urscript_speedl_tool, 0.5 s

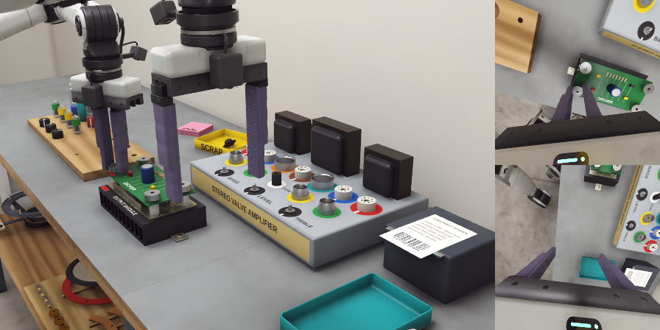R -46 272 651, 0 100 0, 82 0 57, 108. L -260 383 1002, 0 100 0, 87 0 -49, 25. Camera 1288, -1 36 93, 100 3 0

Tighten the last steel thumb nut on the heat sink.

speedl(in_tool([0.000, 0.000, 0.000, 0.00, 0.00, 0.00]), a=5) # right
rq_move(40) # right
speedl(in_tool([0.000, -0.001, 0.000, 0.00, 0.01, 2.23]), a=5) # left
rq_move(255) # left
